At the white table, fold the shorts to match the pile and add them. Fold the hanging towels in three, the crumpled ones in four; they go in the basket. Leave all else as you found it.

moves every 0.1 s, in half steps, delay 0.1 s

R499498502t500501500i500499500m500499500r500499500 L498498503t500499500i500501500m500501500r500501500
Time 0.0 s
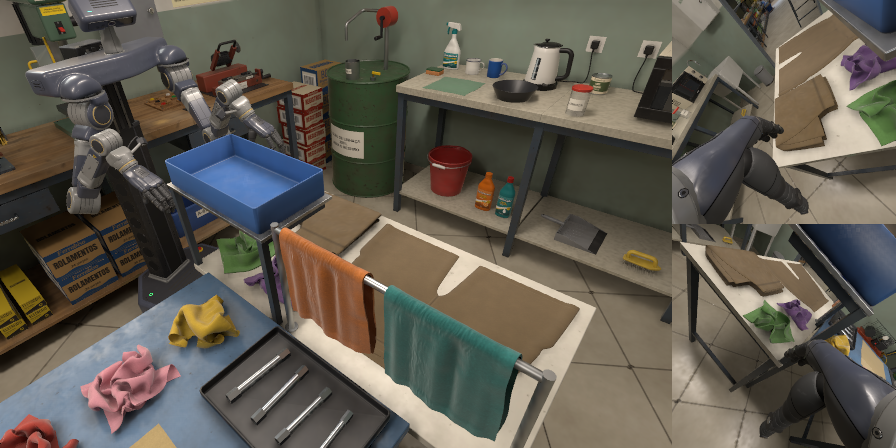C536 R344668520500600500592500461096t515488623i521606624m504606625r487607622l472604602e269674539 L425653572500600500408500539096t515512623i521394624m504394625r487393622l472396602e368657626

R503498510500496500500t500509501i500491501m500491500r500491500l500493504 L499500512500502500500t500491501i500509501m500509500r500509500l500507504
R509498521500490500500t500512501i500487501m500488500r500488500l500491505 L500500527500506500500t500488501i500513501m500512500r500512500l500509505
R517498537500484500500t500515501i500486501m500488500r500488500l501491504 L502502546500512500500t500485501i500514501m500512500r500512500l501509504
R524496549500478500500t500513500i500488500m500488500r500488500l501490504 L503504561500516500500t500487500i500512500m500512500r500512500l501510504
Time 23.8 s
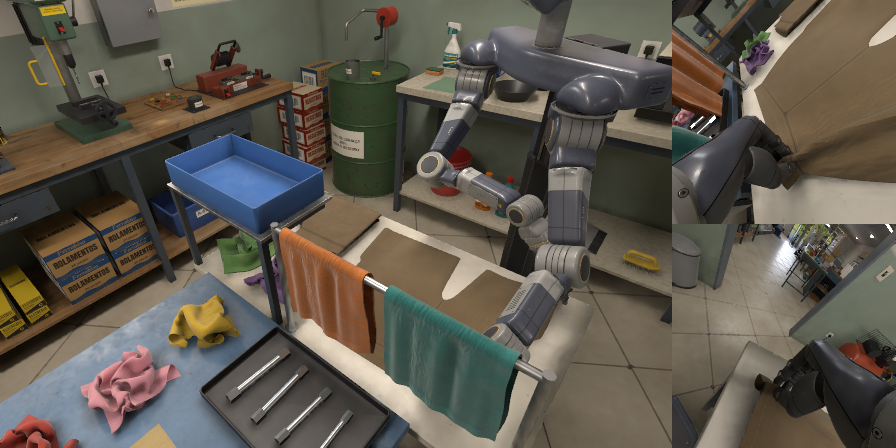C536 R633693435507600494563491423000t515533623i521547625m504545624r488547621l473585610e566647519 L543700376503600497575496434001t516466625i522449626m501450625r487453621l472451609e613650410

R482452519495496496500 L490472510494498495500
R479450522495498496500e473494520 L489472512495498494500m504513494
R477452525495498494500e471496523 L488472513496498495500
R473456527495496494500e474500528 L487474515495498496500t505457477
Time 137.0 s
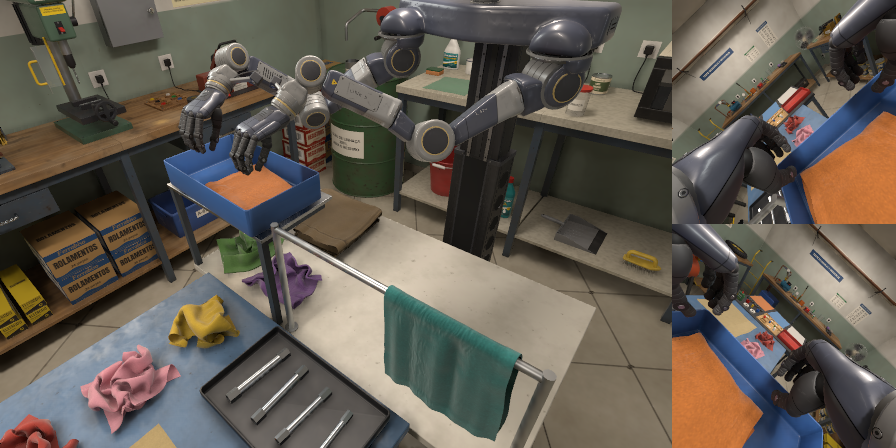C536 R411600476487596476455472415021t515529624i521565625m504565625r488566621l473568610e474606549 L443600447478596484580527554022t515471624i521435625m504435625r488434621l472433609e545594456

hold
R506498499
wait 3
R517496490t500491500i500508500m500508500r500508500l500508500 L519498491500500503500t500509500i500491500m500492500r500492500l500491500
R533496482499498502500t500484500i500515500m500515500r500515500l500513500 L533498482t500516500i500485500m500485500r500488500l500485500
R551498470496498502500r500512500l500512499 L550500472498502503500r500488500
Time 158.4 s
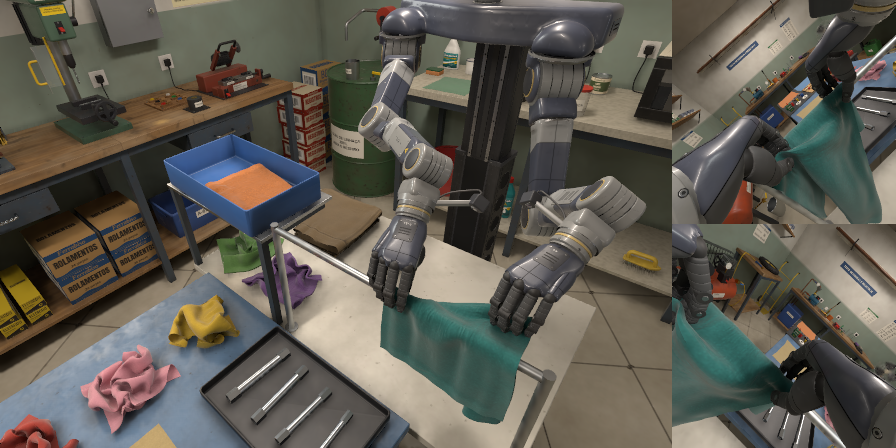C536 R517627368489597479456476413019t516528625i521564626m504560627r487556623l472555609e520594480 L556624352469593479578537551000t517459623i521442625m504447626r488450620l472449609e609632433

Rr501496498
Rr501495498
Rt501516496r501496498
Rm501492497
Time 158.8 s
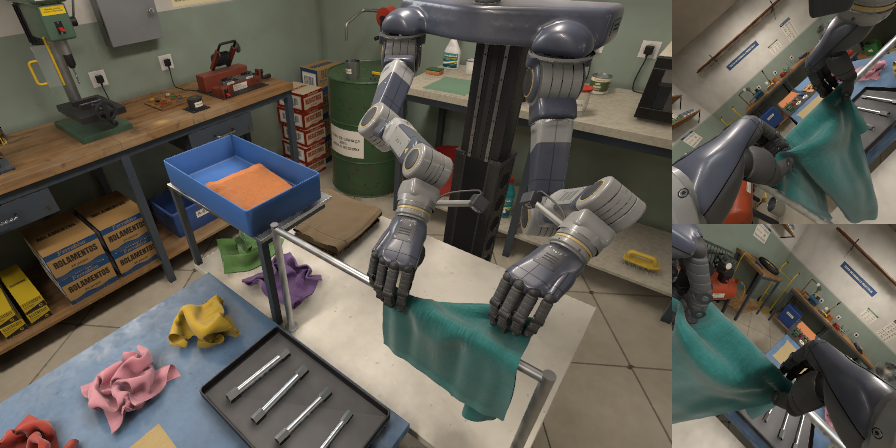C536 R517627368489597479456476413018t516528625i521563627m503559627r487556623l472553609e520594480 L556624352469593479578537551000t517459623i521442625m504447626r488450620l472449609e609632433

hold
hold
Rr500496498
hold
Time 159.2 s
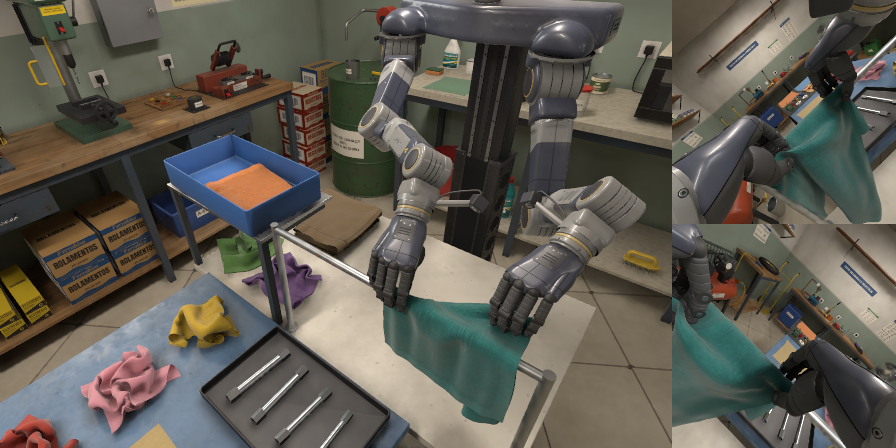C536 R517627368489597479456476413018t516528625i521563627m504559627r488556623l472553609e520594480 L556624352469593479578537551000t517459623i521442625m504447626r488450620l472449609e609632433

Lt501477490i499514495m501509496r500499501
Rr501497499 L499494504t500490495i499504498m500499498r499491502l498492502
L501492506t498513501i500488501m500488500r499480502l498481502
L501492506t498528501i500480500m500476500r500477501l500473500
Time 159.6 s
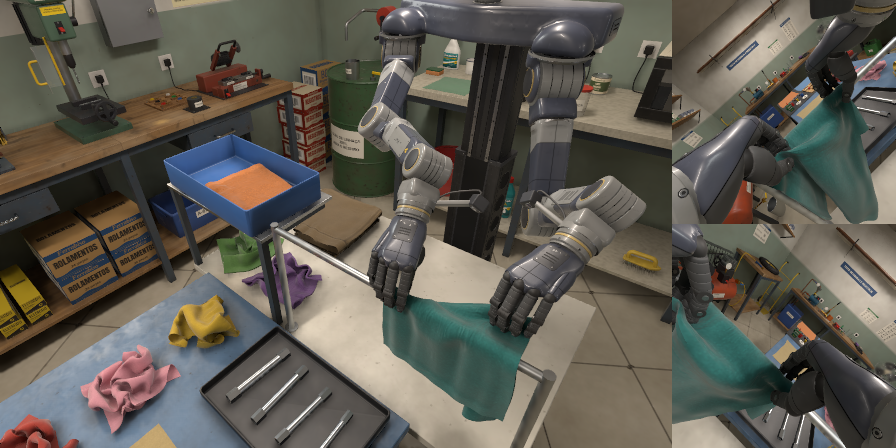C536 R517627368489597479456476413018t516528625i521563627m504559627r487556622l472553609e520594480 L555623352469593479578537551001t517459623i521441625m504445625r487445621l471444611e609632432

L502492504501500498500t498531502i500477500m500479500r500478500l501480499
L502492504t500519500i500487499m500484499l501490499
L501492506501500498500t500506500i500495500l501493499
L499486504502500497500
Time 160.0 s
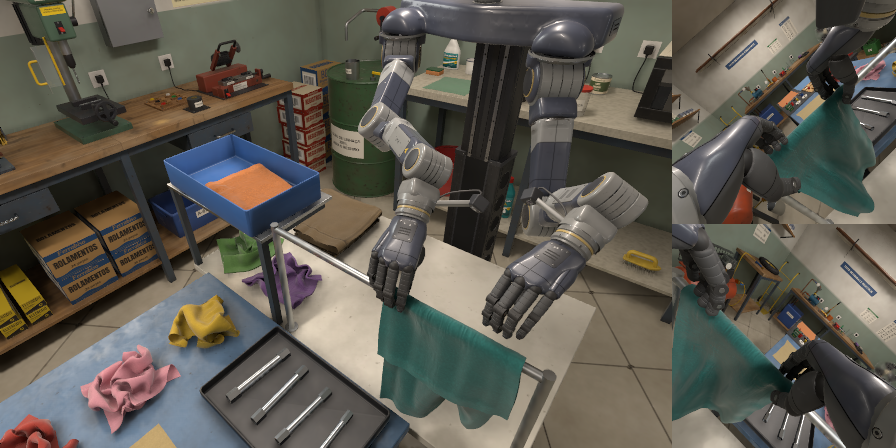C536 R517627368489597479456476413018t516528625i521563627m504559627r488556623l472553609e520594480 L556622352470593480578536551053t515488624i521419625m504421625r487420622l471420610e609631431

L499480502502500497500r500499500l501497499
L494476498504500495500
L490478493505500494500
L485486487504500491500
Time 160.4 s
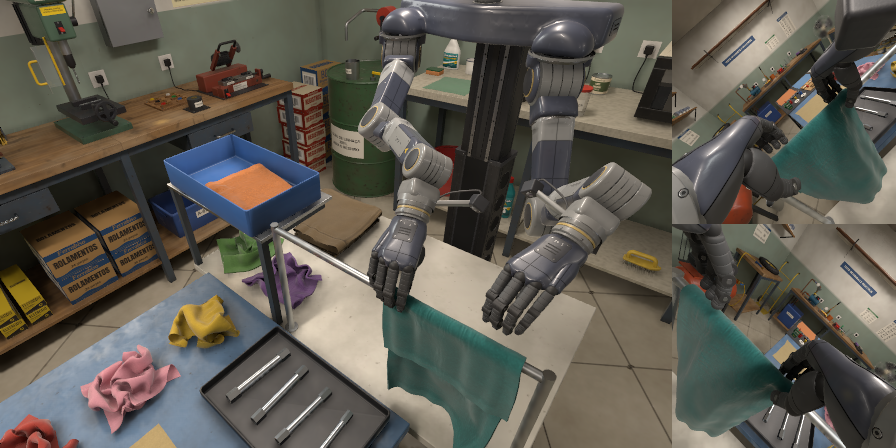C536 R517627368489597479456476413018t516528625i521563627m504559627r488556623l472553609e520594480 L555618351473595483579532552054t515488625i521418626m504418625r487418622l473416609e608629428

L478494482504500491500
L476496478505500494500
L476498478504500495500
L481506482504500495500
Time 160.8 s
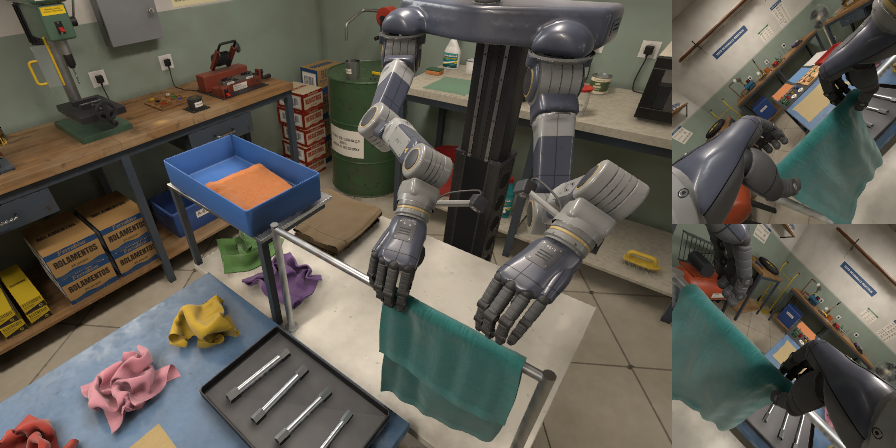C536 R517627368489597479456476413018t516528625i521563627m504559627r488556623l472553609e520594480 L551618346479597487581525553054t515488625i521418626m504418625r487418622l473416609e605623422

L487512488502498494500
L490514493501498496500
L494514498501500498500
hold
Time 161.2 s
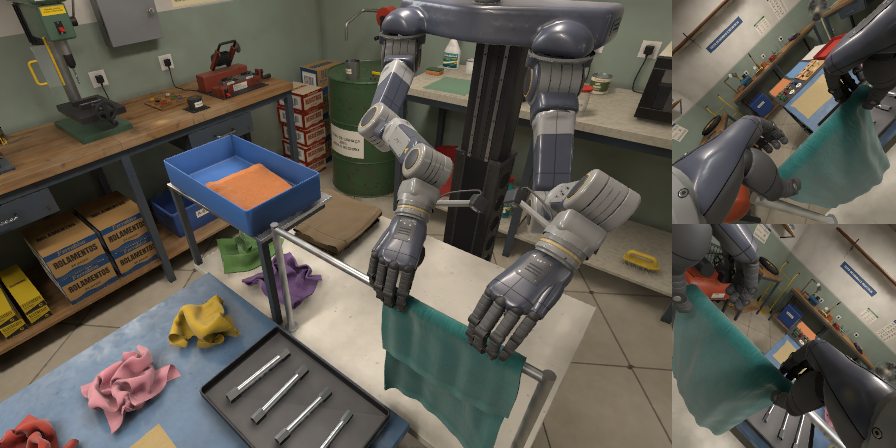C536 R517627368489597479456476413018t516528625i521563627m504559627r488556623l472553609e520594480 L548621343482598488582521554054t515488625i521418626m504418625r487418622l473416609e603620419

L500500503
hold
hold
hold
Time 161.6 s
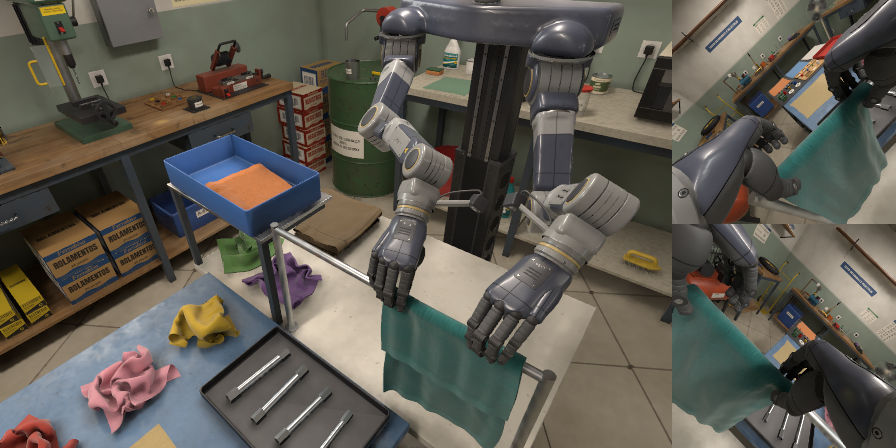C536 R517627368489597479456476413018t516528625i521563627m504559627r488556623l472553609e520594480 L547622343482598489582521554054t515488625i521418626m504418625r487418622l473416609e603620419

hold
hold
hold
hold
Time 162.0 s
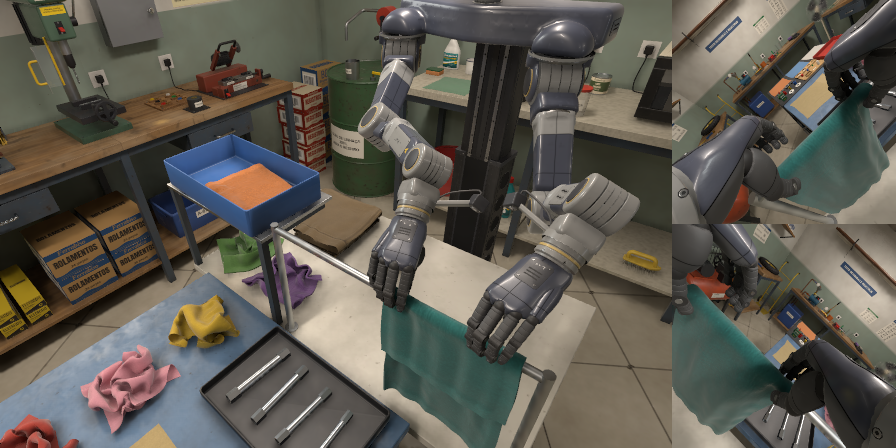C536 R517627368489597479456476413018t516528625i521563627m504559627r488556623l472553609e520594480 L548622343482598489582521554054t515488625i521418626m504418625r487418622l473416609e603620419

hold
hold
hold
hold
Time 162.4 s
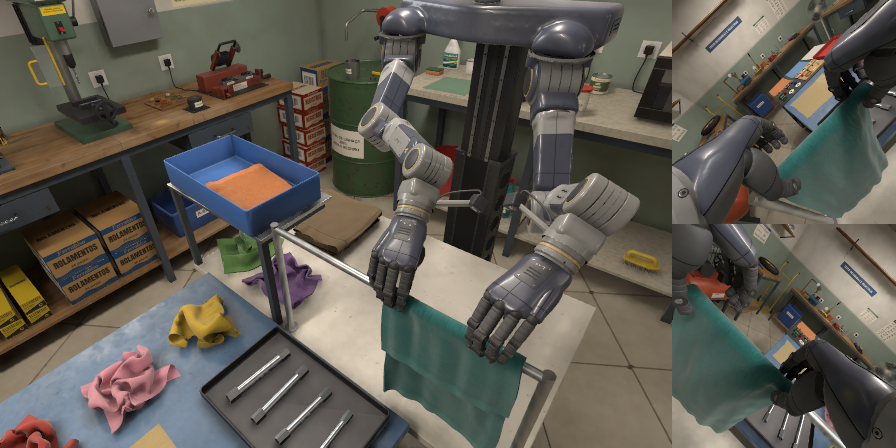C536 R517627368489597479456476413018t516528625i521563627m504559627r488556623l472553609e520594480 L548622343482598489582521554054t515488625i521418626m504418625r487418622l473416609e603620419

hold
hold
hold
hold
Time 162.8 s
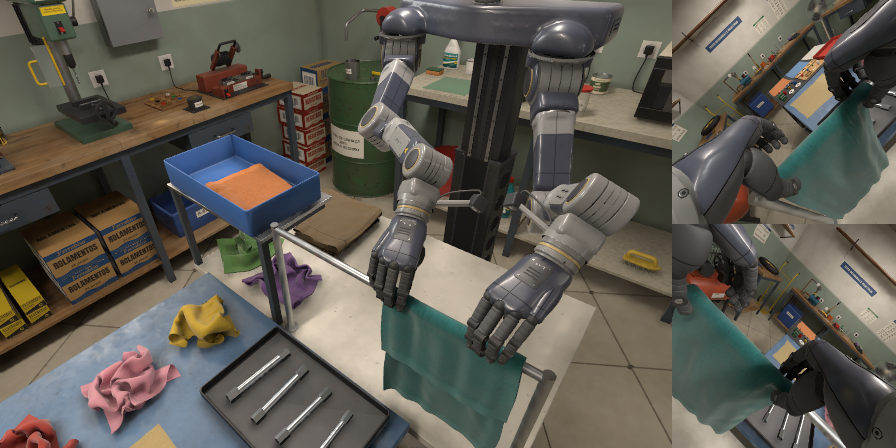C536 R517627368489597479456476413018t516528625i521563627m504559627r488556623l472553609e520594480 L548622343482598489582521554054t515488625i521418626m504418625r487418622l473416609e603620419

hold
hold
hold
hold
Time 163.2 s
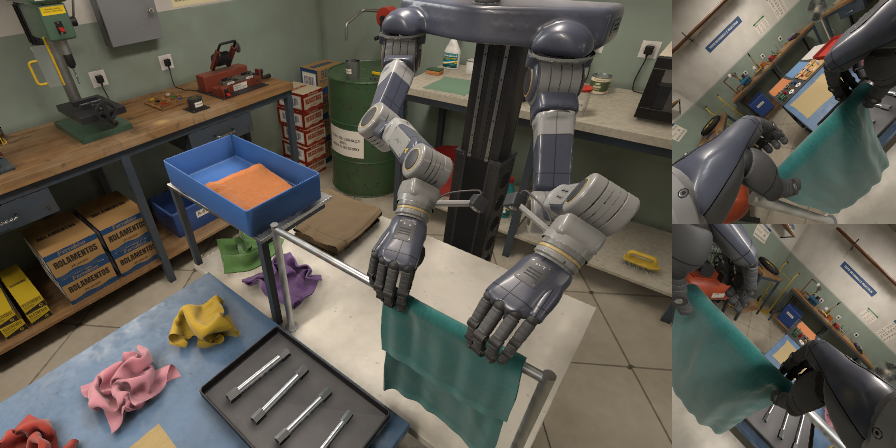C536 R517627368489597479456476413018t516528625i521563627m504559627r488556623l472553609e520594480 L548622343482598489582521554054t515488625i521418626m504418625r487418622l473416609e603620419

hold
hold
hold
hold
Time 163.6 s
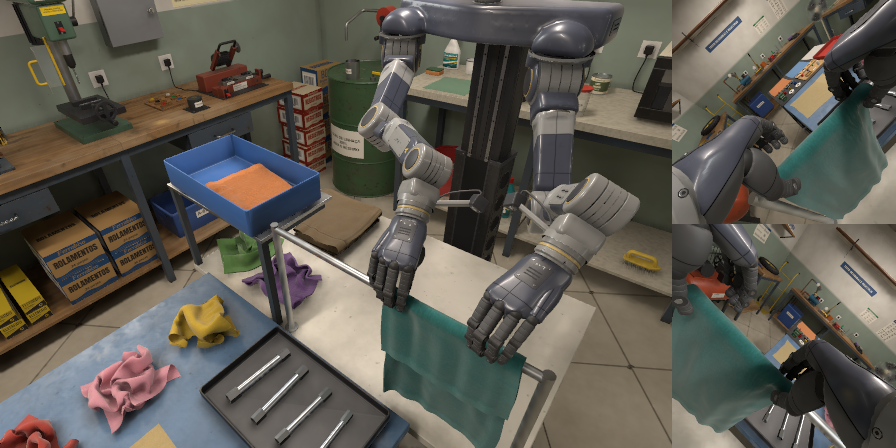C536 R517627368489597479456476413018t516528625i521563627m504559627r488556623l472553609e520594480 L548622343482598489582521554054t515488625i521418626m504418625r487418622l473416609e603620419

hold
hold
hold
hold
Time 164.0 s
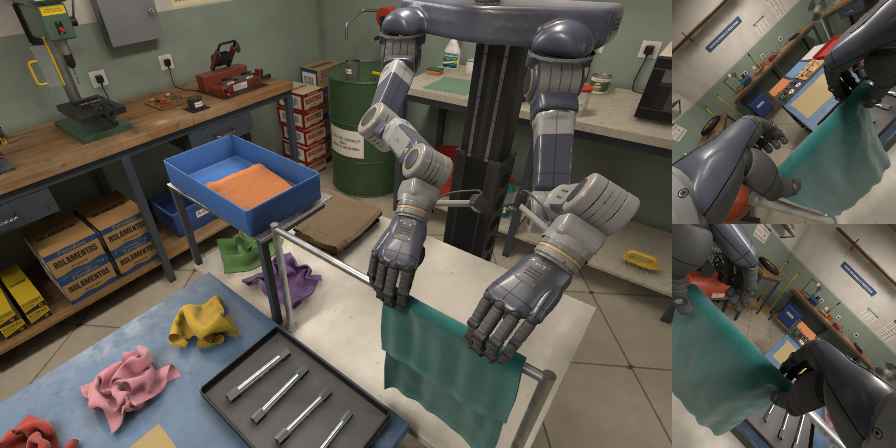C536 R517627368489597479456476413018t516528625i521563627m504559627r488556623l472553609e520594480 L548622343482598489582521554054t515488625i521418626m504418625r487418622l473416609e603620419

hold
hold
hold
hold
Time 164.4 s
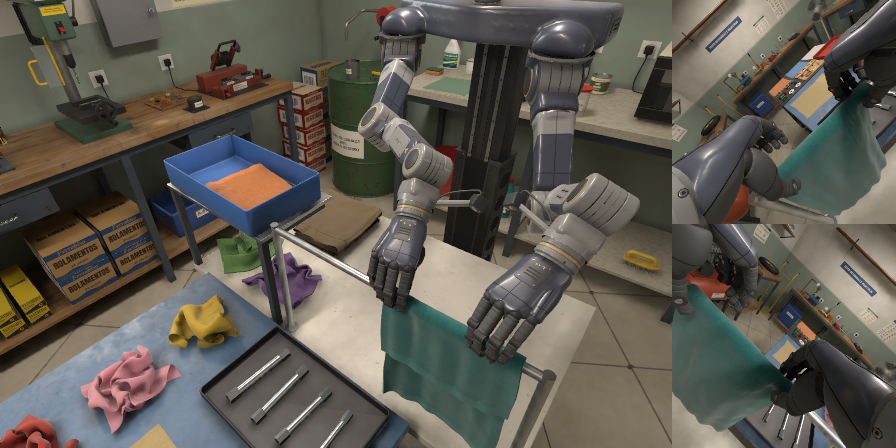C536 R517627368489597479456476413018t516528625i521563627m504559627r488556623l472553609e520594480 L548622343482598489582521554054t515488625i521418626m504418625r487418622l473416609e603620419

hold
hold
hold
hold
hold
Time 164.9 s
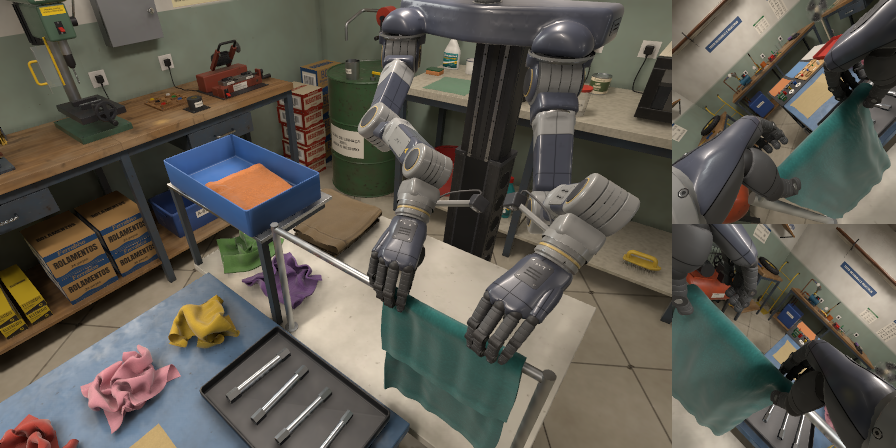C536 R517627368489597479456476413018t516528625i521563627m504559627r488556623l472553609e520594480 L548622343482598489582521554054t515488625i521418626m504418625r487418622l473416609e603620419

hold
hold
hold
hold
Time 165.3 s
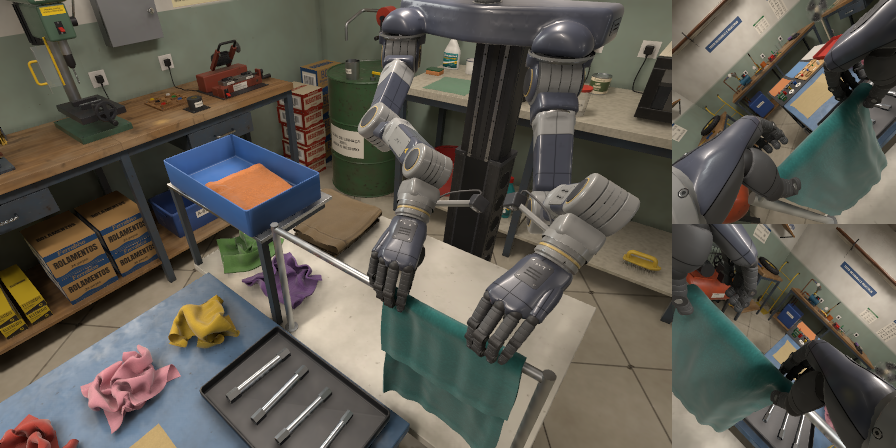C536 R517627368489597479456476413018t516528625i521563627m504559627r488556623l472553609e520594480 L548622343482598489582521554054t515488625i521418626m504418625r487418622l473416609e603620419

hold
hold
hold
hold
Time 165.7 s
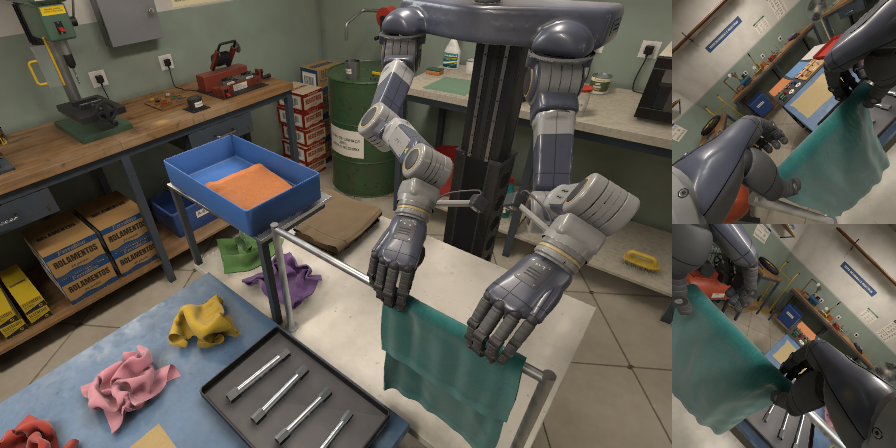C536 R517627368489597479456476413018t516528625i521563627m504559627r488556623l472553609e520594480 L548622343482598489582521554054t515488625i521418626m504418625r487418622l473416609e603620419

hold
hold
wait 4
L499500504
L499506504
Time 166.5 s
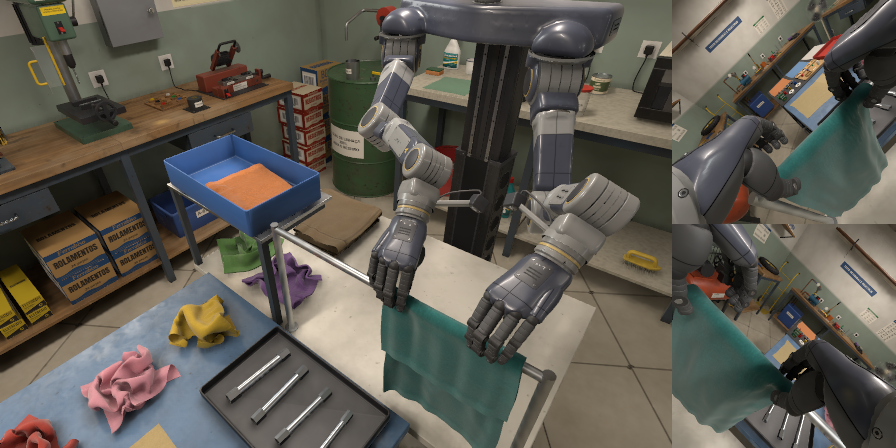C536 R517627368489597479456476413018t516528625i521563627m504559627r488556623l472553609e520594480 L548622343482598489582521554054t515488625i521418626m504418625r487418622l473416609e603620419

L500512503
L500514503499500502500
L499514502
L499514502
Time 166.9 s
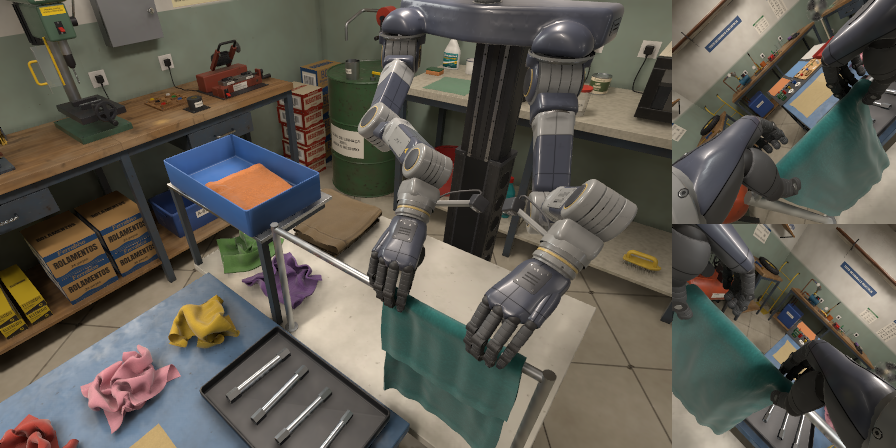C536 R517627368489597479456476413018t516528625i521563627m504559627r488556623l472553609e520594480 L547624342482598489582521554054t515488625i521418626m504418625r487418622l473416609e604621420

L499510502499500502500
L500506503
hold
hold
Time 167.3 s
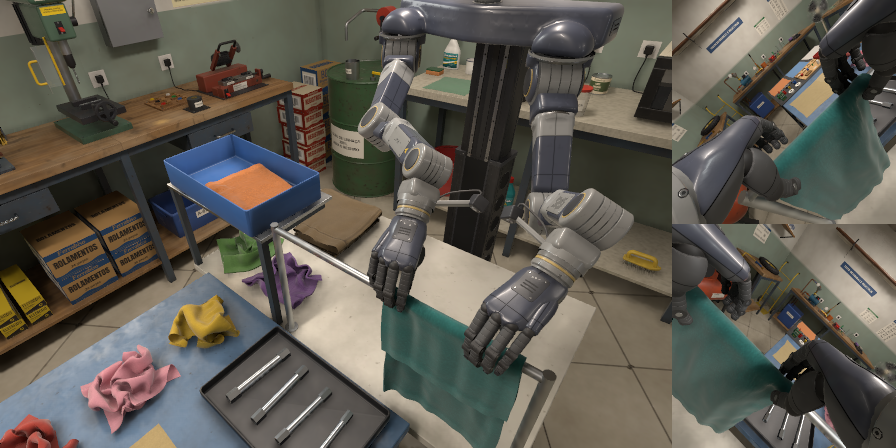C536 R517627368489597479456476413018t516528625i521563627m504559627r488556623l472553609e520594480 L547627342481597488581523554054t515488625i521418626m504418625r487418622l473416609e604623421

hold
Lt500495500i500505500m500505500r500505500l500505500
hold
Lt500495500i500505500m500505500r500505500l500505500
Lt500496500i500505500m500504500r500505500l500505500
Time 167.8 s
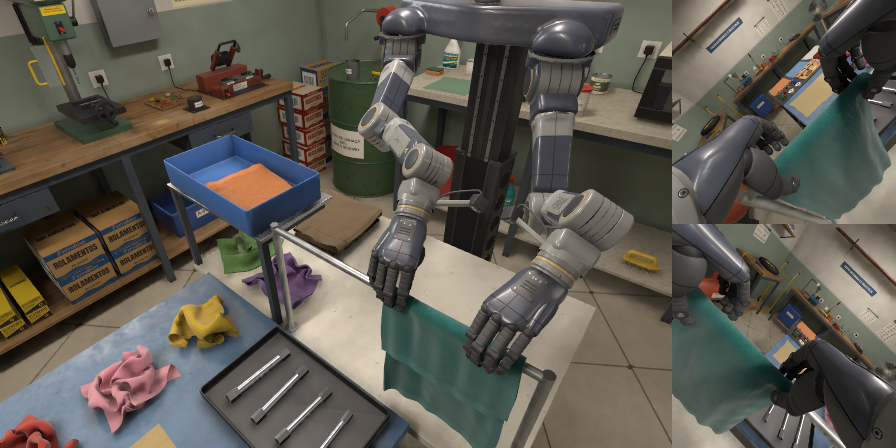C536 R517627368489597479456476413018t516528625i521563627m504559627r488556623l472553609e520594480 L547627342481597488581523554046t515484625i521423626m504423625r487423622l473421609e604623421

Lt500496500i500506500m500504500r500505500l500505500
Lt500496500i500506500m500504500r500505500l500505500
Lt500496500i500506500m500504501r500505500l500505500
Lt500495500i500506500m500504501r500505500l500505500
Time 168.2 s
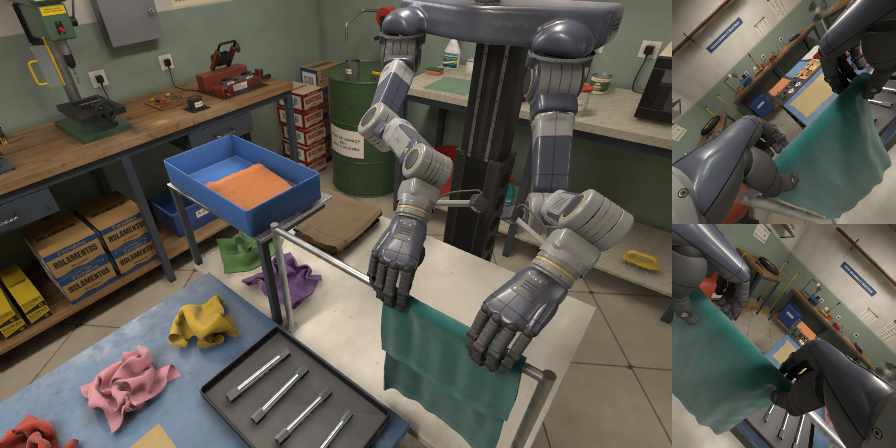C536 R517627368489597479456476413018t516528625i521563627m504559627r488556623l472553609e520594480 L547627342481597488581523554036t515479625i521430626m504428625r487429622l472427609e604623421

Lt500495500i500506500m500505500r500505500l500505500
Lt500495500i500506500m500506500r500506500l500505500
Lt500495500i500507500m500506500r500506500l500505500
Lt500494500i500508500m500506500r500506500l500505500
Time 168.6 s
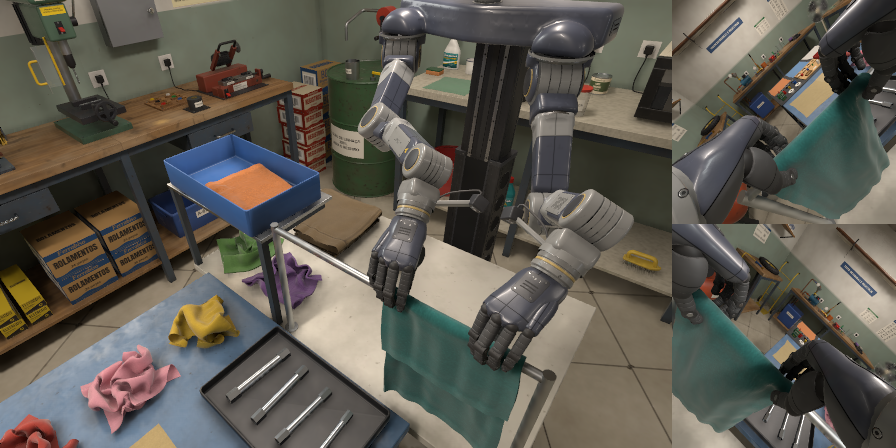C536 R517627368489597479456476413018t516528625i521563627m504559627r488556623l472553609e520594480 L547627342481597488581523554025t515474625i521435626m504434626r487436622l472434609e604623421

Lt500494500i500509499m500506500r500506500l500505500
L501500506t500493499i500504498m500506499r500506500l500505500
Lt500497499m500507499r500506500l500505500
Lm500507499r500506500l500505500
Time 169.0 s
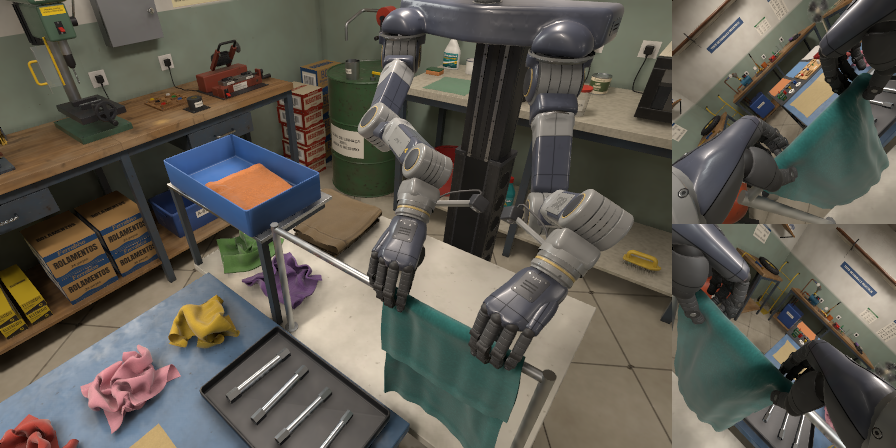C536 R517627368489597479456476413018t516528625i521563627m504559627r488556623l472553609e520594480 L547627342481597488581523554020t515472625i521436627m504439626r487442622l472440609e604623421

Lt500494499i499506499m500502499r501503499
Lt500489498i499508498m501502498
Lt500485496i499510497m501504497
Lt501484496i500511497r500503499
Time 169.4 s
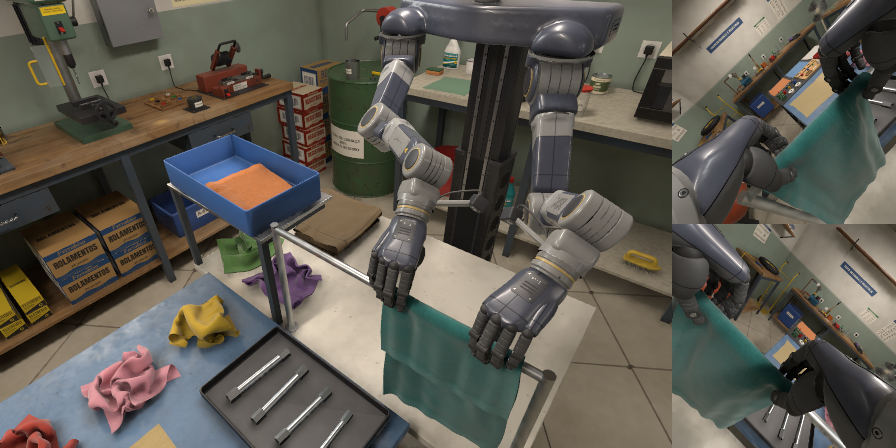C536 R517627368489597479456476413018t516528625i521563627m504559627r488556623l472553609e520594480 L547627342481597488581523554019t516472625i521436626m504439626r487443623l472444609e604623421

hold
Lt500485496
hold
hold
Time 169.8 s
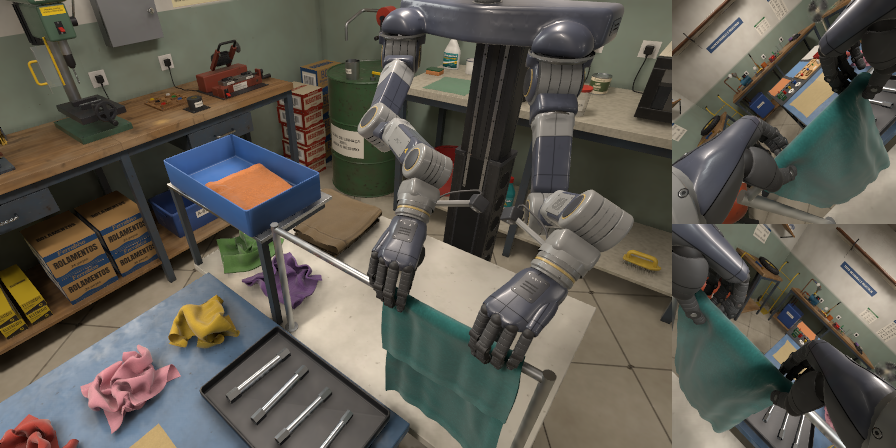C536 R517627368489597479456476413018t516528625i521563627m504559627r488556623l472553609e520594480 L547627342481597488581523554018t516471625i521436626m504439626r487443623l472444609e604623422

hold
hold
R503496507 L501494506
R504494508 L501492506
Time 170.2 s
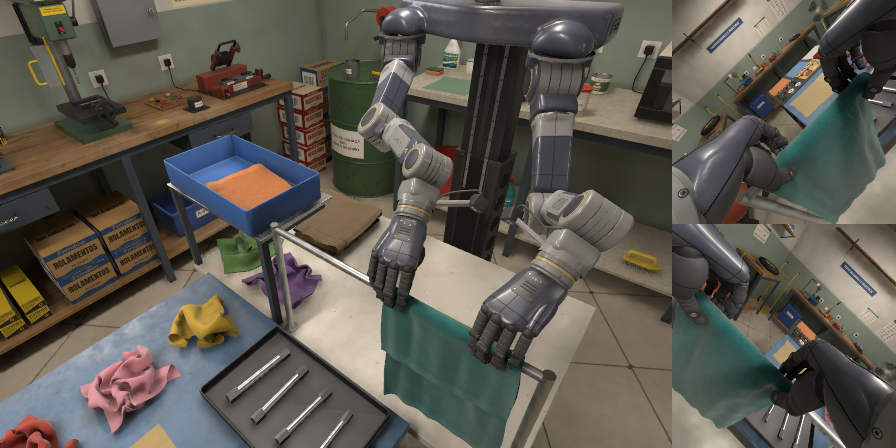C536 R517627368489597479456476413018t516528625i521563627m504559627r488556623l472553609e520594480 L547627342481597488581523554018t516471625i521436626m504439626r487443623l472444609e604623422

R504492508 L501490506
R504490508l500499500 L503488507
R504486508 L503486507497500500500
R506484509 L503484507
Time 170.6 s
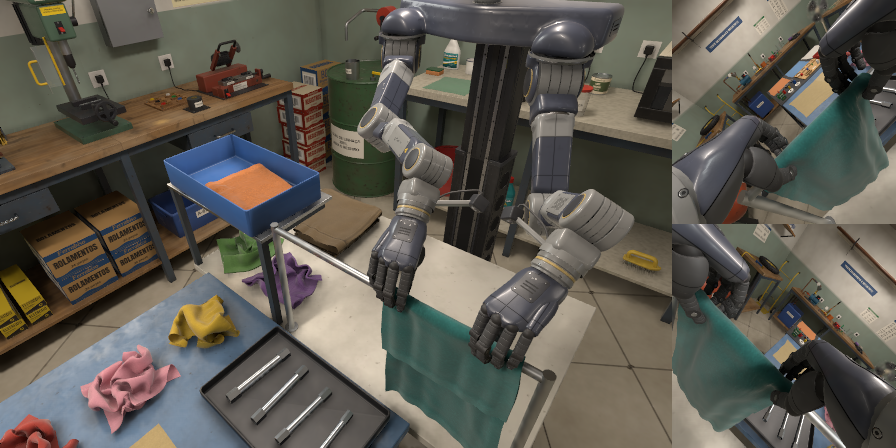C536 R517627368489597479456477413018t516528625i521563627m504559627r488556623l472553609e520594480 L547627342481598488581522554018t516471625i521436627m504439626r487443623l472444609e604623421

R506482509 L504482508
R506480509 L504482508
R506478509 L504480508
R507478510 L503480510499500502500
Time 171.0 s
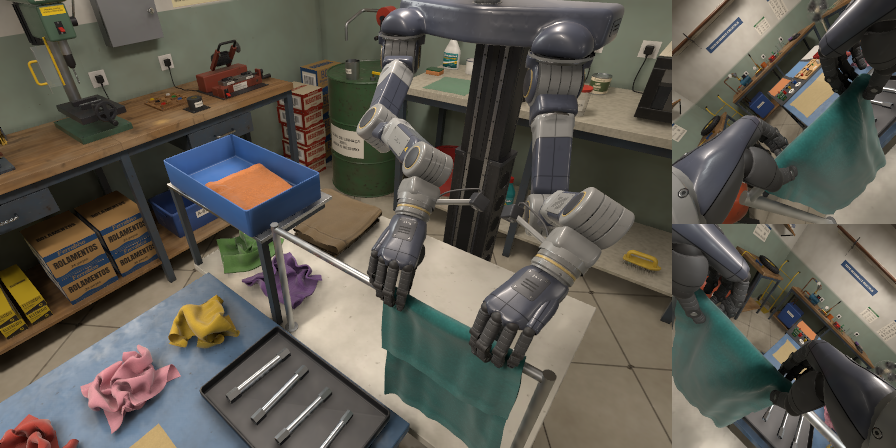C536 R517626368489597480456477413018t517528625i521563627m504559627r488556623l472552609e520594480 L547626342481597488581522554019t517471625i521436627m504439626r487443623l472444609e604623421

R507480510t499517495i500488496 L505482511
R506486509 L504490508
R501498506500500500500t499510497 L502500501500500500500l500501500
R497502500 L498502499
